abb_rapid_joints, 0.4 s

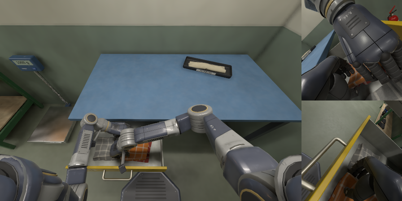R joints -7 55 -102 84 51 -53 11, 254 153 775, 0 -23 -97, 0 97 -23, 36, tips 15 22 124, 21 72 125, 4 73 125, -12 72 122, -28 74 109. L joints 78 14 -72 85 63 -95 -96, 359 151 774, 0 -23 -97, 1 97 -23, 36, tips 15 -21 124, 21 -72 125, 4 -72 125, -13 -72 122, -28 -74 109. Torso joints 609. Base. Head 0 52. Camera 108 1 1463, 61 0 -79, 0 -100 0
T_ROB_R: MoveAbsJ [-7.1,55.2,-102.0,83.9,51.2,-53.3,11.1], vmax, fine, tool0;
T_ROB_R: g_MoveTo 35.8;
T_ROB_R: Set_thumb [14.9,21.7,124.2];
T_ROB_R: Set_index [21.0,72.5,125.4];
T_ROB_R: Set_middle [4.2,72.5,125.3];
T_ROB_R: Set_ring [-12.2,72.0,121.7];
T_ROB_R: Set_little [-27.8,74.5,109.0];
T_ROB_L: MoveAbsJ [78.2,13.6,-72.2,84.8,62.8,-94.9,-95.8], vmax, fine, tool0;
T_ROB_L: g_MoveTo 36.0;
T_ROB_L: Set_thumb [14.7,-21.2,124.1];
T_ROB_L: Set_index [20.7,-72.5,125.2];
T_ROB_L: Set_middle [4.4,-71.9,124.9];
T_ROB_L: Set_ring [-12.6,-72.4,121.8];
T_ROB_L: Set_little [-27.6,-74.2,109.1];
Set_torso [608.5];
Set_base [0.0,0.0,0.0];
Set_head [0.0,52.0];

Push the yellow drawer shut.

T_ROB_R: MoveAbsJ [-6.3,55.3,-102.0,85.3,50.1,-53.4,11.8], vmax, fine, tool0;
T_ROB_R: g_MoveTo 37.4;
T_ROB_R: Set_thumb [14.7,21.2,124.0];
T_ROB_R: Set_index [21.4,72.5,125.5];
T_ROB_R: Set_middle [4.2,72.7,125.3];
T_ROB_R: Set_ring [-12.2,73.5,121.7];
T_ROB_R: Set_little [-27.9,75.2,108.8];
T_ROB_L: MoveAbsJ [78.1,13.7,-72.3,86.3,62.4,-95.4,-94.3], vmax, fine, tool0;
T_ROB_L: g_MoveTo 37.3;
T_ROB_L: Set_thumb [14.6,-21.3,124.6];
T_ROB_L: Set_index [20.6,-72.7,125.2];
T_ROB_L: Set_middle [4.4,-73.5,124.9];
T_ROB_L: Set_ring [-12.5,-73.7,121.9];
T_ROB_L: Set_little [-27.6,-76.1,109.1];
